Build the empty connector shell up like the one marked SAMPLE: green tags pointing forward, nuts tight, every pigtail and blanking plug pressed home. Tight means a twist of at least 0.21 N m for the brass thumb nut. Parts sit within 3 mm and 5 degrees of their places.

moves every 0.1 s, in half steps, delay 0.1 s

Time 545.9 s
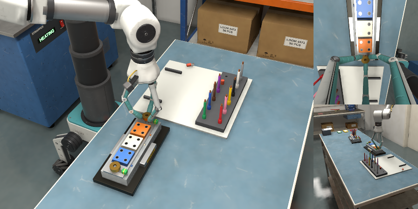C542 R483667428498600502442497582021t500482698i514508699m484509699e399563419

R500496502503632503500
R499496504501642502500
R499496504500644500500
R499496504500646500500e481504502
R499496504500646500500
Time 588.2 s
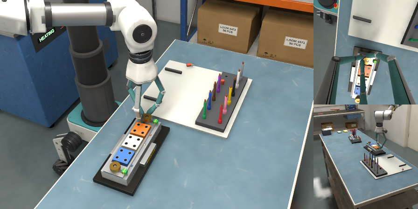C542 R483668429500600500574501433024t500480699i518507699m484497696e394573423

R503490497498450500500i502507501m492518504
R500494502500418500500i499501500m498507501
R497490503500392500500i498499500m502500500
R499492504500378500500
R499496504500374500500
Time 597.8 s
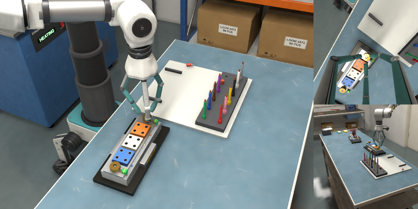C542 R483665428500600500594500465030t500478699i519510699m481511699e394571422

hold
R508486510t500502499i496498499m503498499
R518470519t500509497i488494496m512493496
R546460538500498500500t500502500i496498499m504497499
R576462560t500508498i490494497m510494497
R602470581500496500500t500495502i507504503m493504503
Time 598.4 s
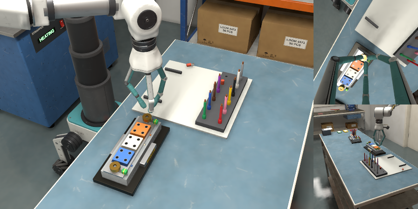C542 R488660431500600500594500466016t500483698i511507697m489507697e397571422

R615474592t500495502
R619476595498496500500e621528536
R619478595498496500500e624520541
R617478595
R617480595500496500500
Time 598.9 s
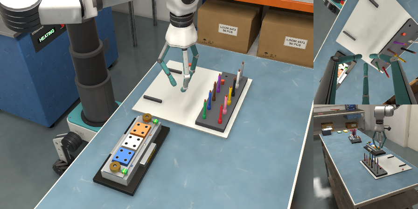C542 R512656450500600500595500468028t500480699i518510700m482510700e421577428

R619478595
R619478595500496498500
R612492591500496498500
R599516582
R575552564498496500500e573512571
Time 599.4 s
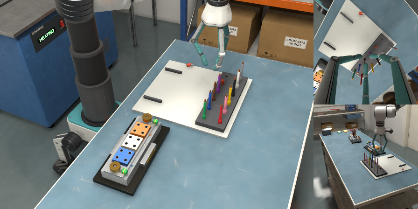C542 R537653469499600500596501470028t500480699i518510700m482510700e447579442

R549588543e544524562
R525600523e522530546
R508588510
R501558502
R500528502
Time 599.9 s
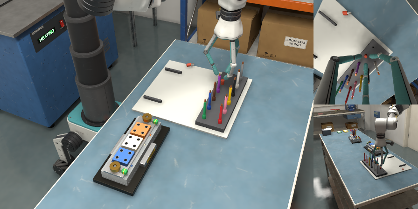C542 R546670476499600500596501472028t500480699i518510700m482510700e458584455

R498512501500500498500
hold
hold
R500496502
hold
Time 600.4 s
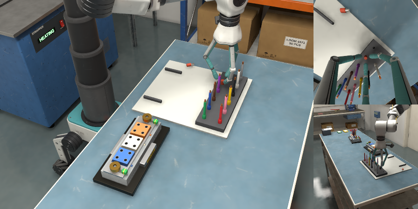C542 R546673476500600500596500472028t500480699i518510700m482510700e458586456

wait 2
R499512504t500503500i497498500m503498500
R499524504t500505500i496498500m505497500
R497526503t500505500i495498500m505497500
Rt500505500i496498500m505497500
Rt500505500i496497500m505497500
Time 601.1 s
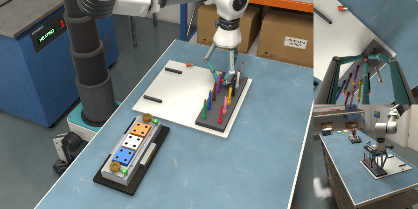C542 R546676476500600500596500472017t500485699i513508700m488507700e458587457

Rt500505500i496497500m505497500
Rt500505500i496497500m505497500
R500494502t500501499i498499499m503498499
R500472502t500505498i493496497m508495496
R500444502t500509496i489494495m512493494
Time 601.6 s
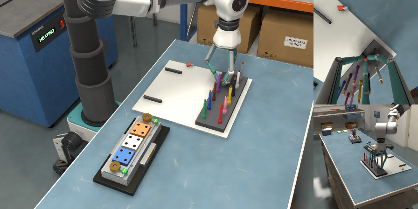C542 R546676476500600500596500472009t500489700i510506700m491505700e458587457

R498406501m511494495
R491382494t500508497m510494496e494456459
R472380471e477454443
R446400444i490494496m510493496e450458426
R422430415
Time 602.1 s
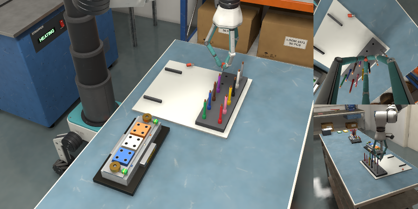C542 R543654472500600500596499472007t500490699i509505699m492505700e453579447

R406458397500498500500
R400480389
R396494386
R396502388
R398506386e392476445
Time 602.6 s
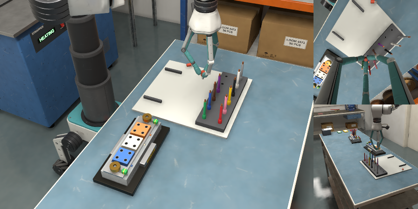C542 R524649450501600500596499473007t500490699i509505699m492505700e436576433

R396510388501498502500
R398510386
R396510386
R396510386
R396510386
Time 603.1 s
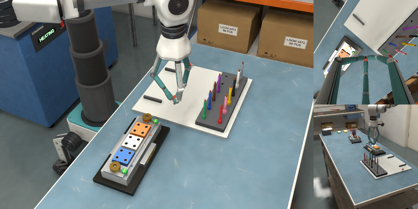C542 R500652423500600500596500474007t500490699i509505699m492505700e408570422

R396512388500498502500
R398512386
R398516388e424464490
R406520395e438468493
R416526407498500500500
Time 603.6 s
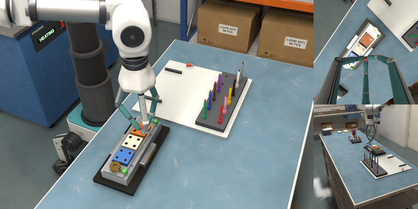C542 R478656399500600500597500474007t500490699i509505699m492505700e390563419

R441534438
R467538467
R488530491
R498518500
hold
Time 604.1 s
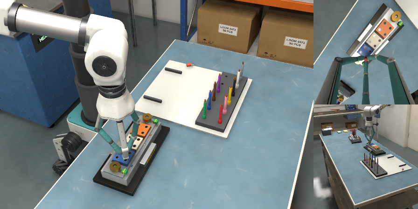C542 R470663390500600500597500475007t500490699i509505699m492505700e387563419

R499500504
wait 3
R500496502
R500496500
R500500500t500507498i490493496m510492495
R502506500
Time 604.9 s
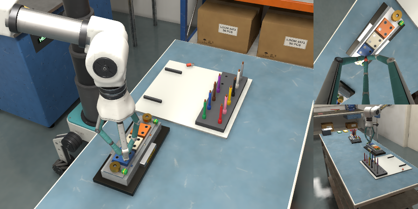C542 R470664390500600500597500475007t500490699i509505699m492505700e387563419

R500512502
R499514504
R499510504
hold
hold
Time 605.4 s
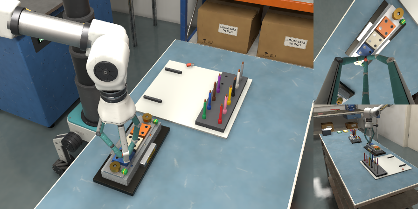C542 R470666390500600500597500474007t500489699i509505699m492504699e388564420

hold
R497508505t500514495i482491492m516489492
R497516505t500521492i473485487m525484487
R497524505t500523491i472484486m527483486
R499526506
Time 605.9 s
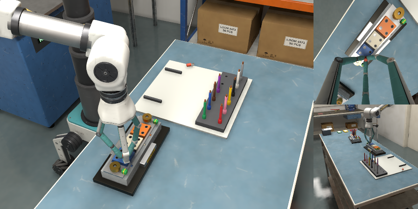C542 R470666390500600500597500474006t500490699i509505699m492504699e388564420

Rt500522491
hold
R499502504
R499490506
R499490506
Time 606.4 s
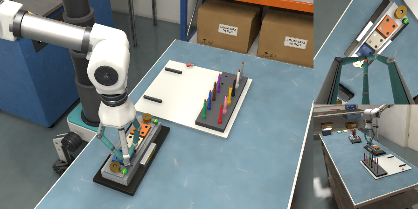C542 R470668390500600499597500475005t500491698i508505698m492504699e388565420

R499490504
hold
hold
R499492504t500511496i486491494m514491494
Rt500501500i499500500m500500501
Rt500499500i501500500m499500500
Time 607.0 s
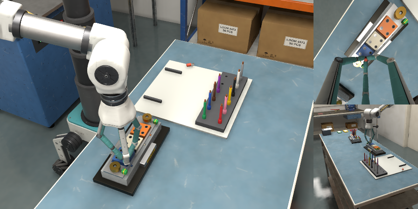C542 R470668390500600500597500475007t500490699i509505699m492504699e388565420

Rt500499499i501501499m499500499
Rt500498499i501501499m499500499
Rt500498500i502501500m498501500
Rt500497500i503501500m497502500
Rm496502500
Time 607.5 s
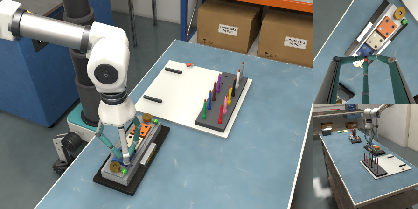C542 R470667390500600500597500474012t500487698i511507699m489505699e388565420

Rt500498501m497502500
Ri501501501
R499484504t500499501
R499462504
R507450522
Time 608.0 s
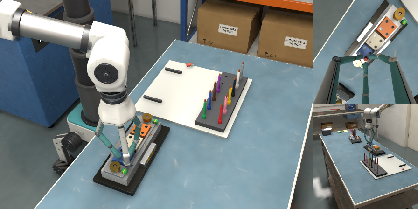C542 R470665390500600500597500475020t500484700i514508700m485508699e387564420

R520456554500506500500
R537474593500510500500
R551488622500516500500
R556500639500518500500e536524505
R559506646500518500500
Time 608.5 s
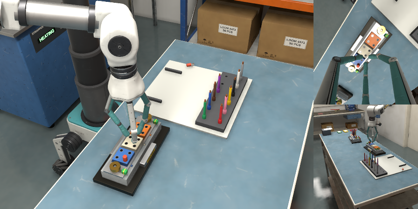C542 R477660405500600500595500468020t500484700i514508700m485508699e388564420

R560508649500518500500
R560510649500518500500
R560510649500520500500
R560512649500520500500
R560512649500520500500
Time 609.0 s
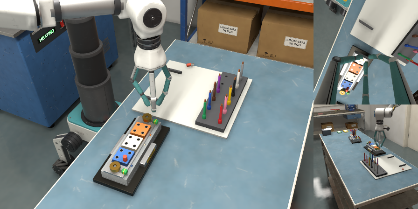C542 R490662436500600499590500455020t500484700i514508700m485508699e399573423

R560512649500518500500e579552538
R560510649500518498500e584550543
R560510649500518498500
R560512649500520500500
R560512649500520500500
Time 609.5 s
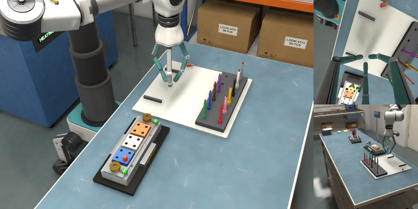C542 R503665468500600499582500443020t500484700i514508700m485508699e417585431

R561514647500520500500
R558516648500518498500e587544581
R556520641500518498500e582538584
R554522633500516498500e574532584
R542530605500512498500
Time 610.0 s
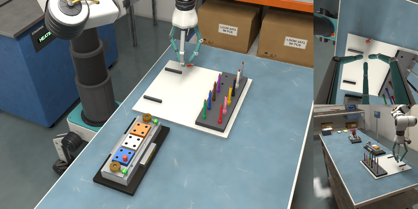C542 R516669498500600500573500432020t500484700i514508700m485508699e437596448

R527536566
R511534531500504500500
R502524511
R499514504
hold
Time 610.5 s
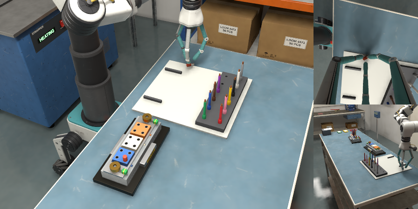C542 R521676509499600500570500429020t500484700i514508700m485508699e445600460

R500502502
hold
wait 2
Ri508504500
hold
Ri508505500
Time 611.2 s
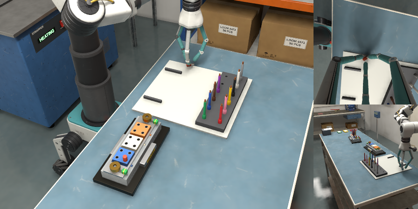C542 R521677509500600500570500429022t500484700i516509700m485508699e445601460

Ri505503500
hold
hold
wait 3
R498512500499500498500
R499522496
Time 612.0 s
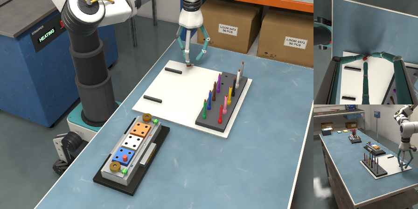C542 R521677509500600500570500429029t500484700i525515700m485508699e445601460

R497526495
R499518498
hold
hold
hold
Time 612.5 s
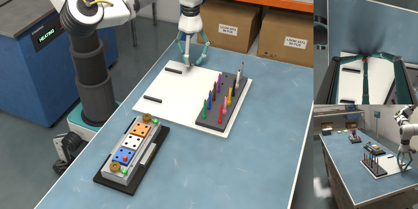C542 R521681508500600500570499429028t500484700i525515700m485508699e443602460

hold
Rt500499500
Rt500501500m510495497
Rt500505501
Rt500511496m510495496
Rm509494496
Rm508491496
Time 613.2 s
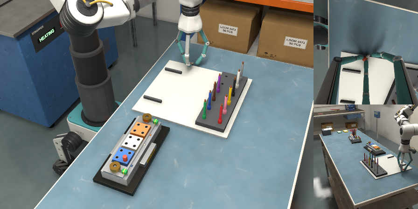C542 R521681508500600500570499429020t500488699i525515700m495507697e443602460

Rt500504499m506489497
Rm504490497
Rt500506499m502491498
Rt500507498m501492498
hold
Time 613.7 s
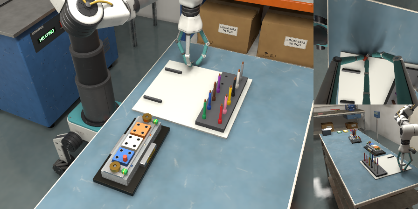C542 R521681508501600499570499429020t500487699i525515700m497506696e443602460

hold
R500480498
R502462490
R511448462500502500500
R520450429500506500500
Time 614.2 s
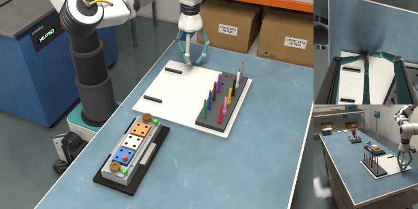C542 R521679508501600500570499429020t500487699i525515700m496506697e443601459

R529462400502508500500e495462452
R529478390502508500500
R524502411
R514526442500504502500
R509542473
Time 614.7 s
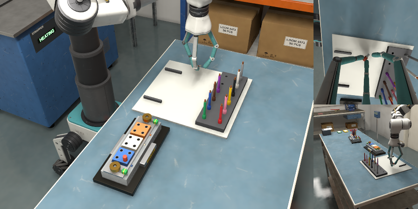C542 R526673488500600501567500426020t500487699i525515700m496506697e442595451

R502544492
R500534500
R499520504
R500508502
R499504504
